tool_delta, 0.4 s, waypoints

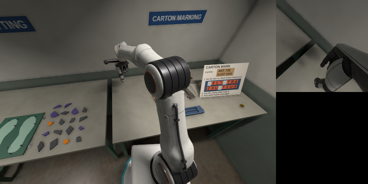R -143 540 655, 5 99 -14, -34 15 93, 27, tips 21 33 176, 21 100 178, 9 62 106, -14 57 94, -30 56 84. Base. Camera 729, 0 74 67, 100 0 0

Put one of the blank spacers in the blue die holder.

R363452508495501511501t500500500i500501500m500500500r500499500l500500500 B500500500
